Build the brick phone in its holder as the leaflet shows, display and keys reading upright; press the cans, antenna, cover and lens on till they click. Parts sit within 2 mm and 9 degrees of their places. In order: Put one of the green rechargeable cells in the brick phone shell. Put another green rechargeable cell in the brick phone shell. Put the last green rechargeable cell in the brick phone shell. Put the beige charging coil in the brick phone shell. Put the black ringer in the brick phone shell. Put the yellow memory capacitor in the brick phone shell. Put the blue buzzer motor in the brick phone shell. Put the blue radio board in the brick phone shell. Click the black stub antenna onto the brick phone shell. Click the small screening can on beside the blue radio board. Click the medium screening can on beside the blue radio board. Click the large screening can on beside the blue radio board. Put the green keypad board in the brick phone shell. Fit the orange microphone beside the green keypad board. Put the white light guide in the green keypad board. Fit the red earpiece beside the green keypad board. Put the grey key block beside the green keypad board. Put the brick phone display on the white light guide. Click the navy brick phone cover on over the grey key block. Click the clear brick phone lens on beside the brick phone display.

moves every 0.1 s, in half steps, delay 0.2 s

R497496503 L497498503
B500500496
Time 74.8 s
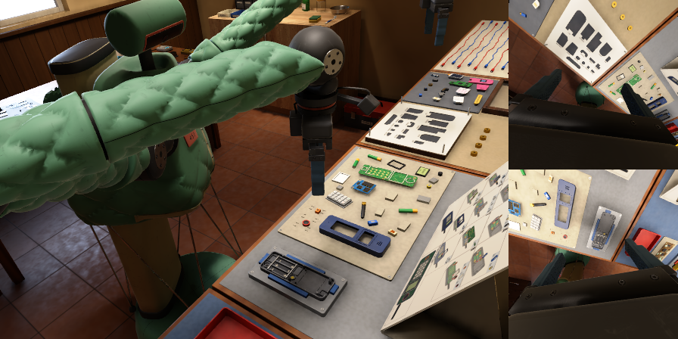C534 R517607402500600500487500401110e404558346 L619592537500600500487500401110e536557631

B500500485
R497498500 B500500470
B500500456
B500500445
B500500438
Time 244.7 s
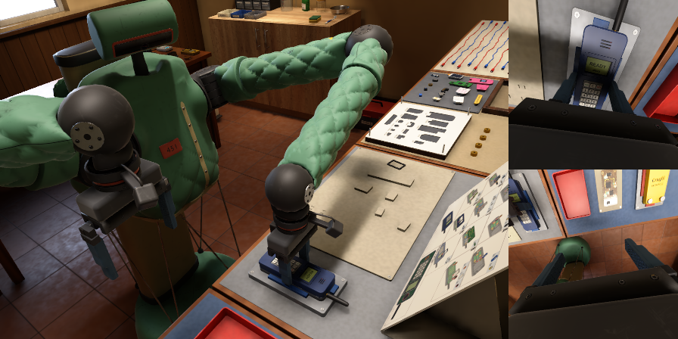C534 R445607362500600500442500418110e319557366 L504663396501600500438500421057e563582505

hold
hold
L499490504
L499484504
L499474501
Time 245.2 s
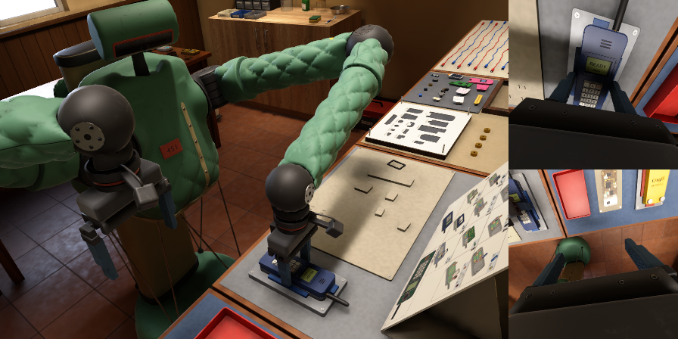C534 R445607362500600500442500418110e319557366 L504663396501600500438500421064e564582505

L502468504500498500490
L517470523500492500500e505488518
L535474548500482500500e516484545
L556478572500474500500e529488572
L572480590500468500500e536492595
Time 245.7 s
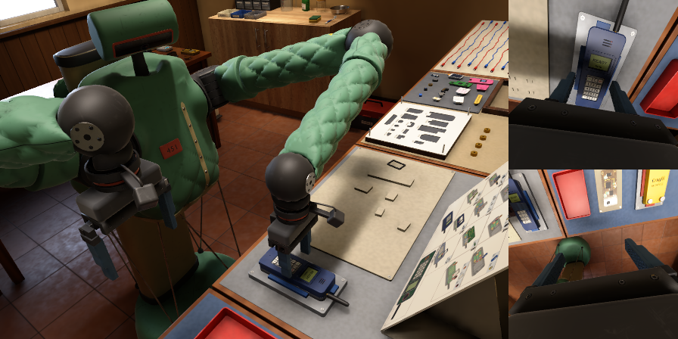C534 R445607362500600500442500418110e319557366 L506657398501600500441501419063e564579508

L578484598500464500500e535494605
L575488596500464500500e529498602
L574492594501464501500e525502601
L575494596501464501500e522504607
L577494597500466500500e516506604
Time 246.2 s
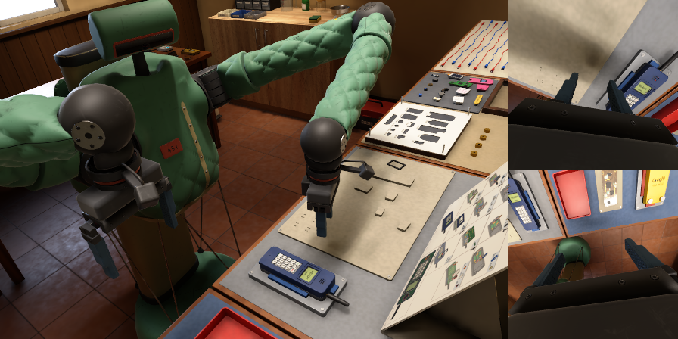C534 R445607362500600500442500418110e319558366 L527653423500600500471500404054e574574542

L578496598500464500500e512510606
L577498597500464500500e508512604
L577500597501464499500e503516600
L578502598501464499500e499518602
L578504598500464500500e495522601
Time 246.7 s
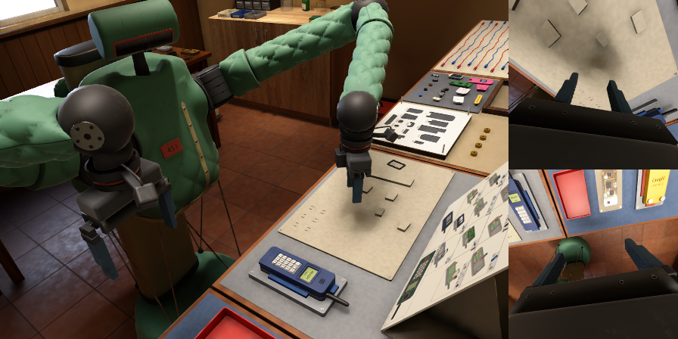C534 R445607362500600500442500418110e318558365 L547652447500600499502499400054e577575568

L577506597500464500500e492524598
L578510598500464500500e489528595
L575514596500464500500e487530586
L572518593501466499500e485532581
L565522583501470499500e486532566
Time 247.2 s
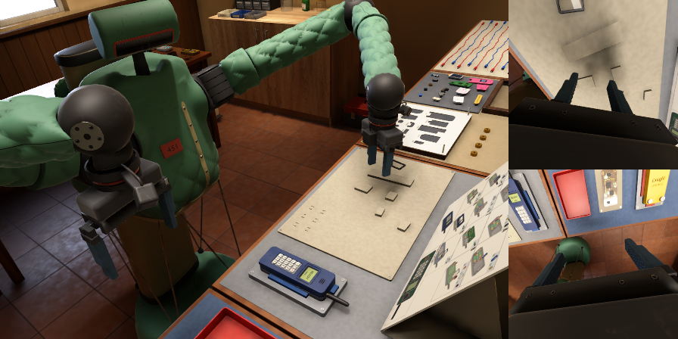C534 R445607362500600500442500418110e318558365 L571655476500600499539499408054e574583604

L556524570500474500500e487526553
L541522550500480500500e493524531
L523518532501486499500e499516510
L509510514
L500500503500498500500
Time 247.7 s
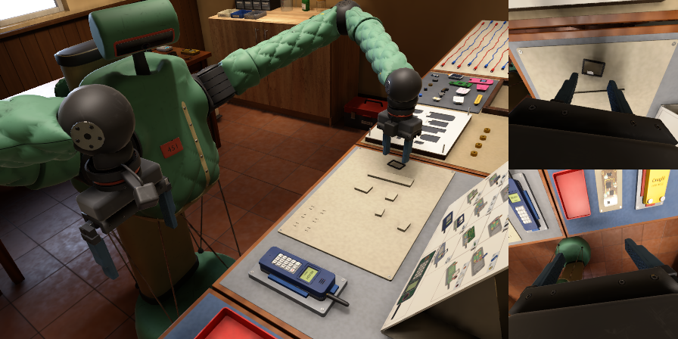C534 R445607362500600500442500418110e318558365 L586662494500600500561500420054e571590619

hold
hold
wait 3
L500498500
hold
hold
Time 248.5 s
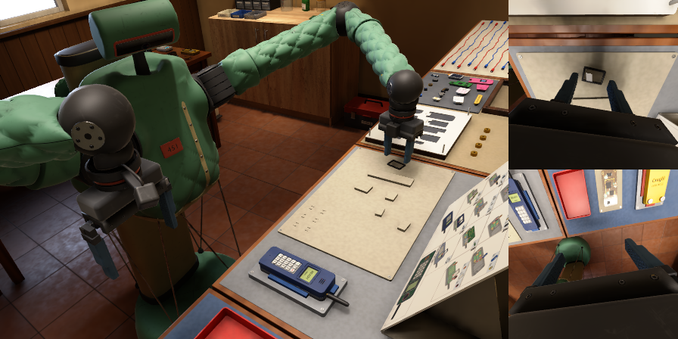C534 R445607362500600500442500418110e319558365 L587663495500600500562500422054e571590619

hold
L499512501
L499526501
L499526501
L499516501
L499506501
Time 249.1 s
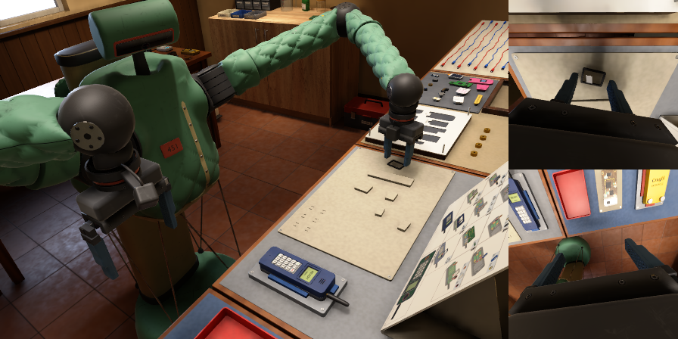C534 R445607362500600500442500418110e319558365 L587667494500600500562500422054e572591618

hold
hold
L499498501500500500486
hold
hold
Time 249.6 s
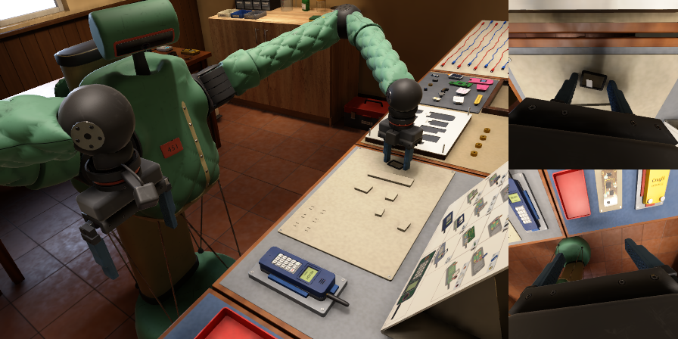C534 R445607362500600500442500418110e319558365 L587668494500600500562500422054e572592618

hold
L500496503
L500490503500500500496
L499484501
L499474501
L496466499500502500500
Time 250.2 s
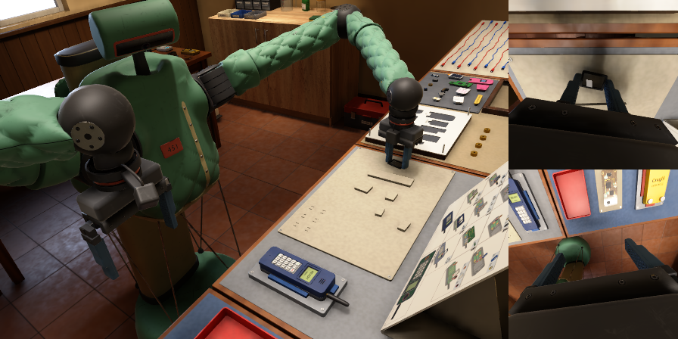C534 R445607362500600500442500418110e319558365 L587667494500600500562500422043e572592618

L482466481500510500500e506480476
L467470459500518500500e512472454
L449472432500526500500e519468425
L435474411500532500500
L427476401500536500500
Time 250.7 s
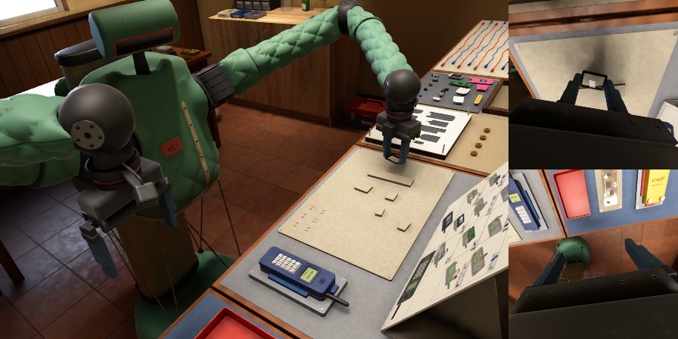C534 R445607362500600500442500418110e318558365 L582660488500600500554500416043e572587614

L429482406500536500500e521476394
L426486403499536501500e517478389
L426488403499536501500e513482385
L427490401497536500500e510488382
L428490404497536500500e504492382
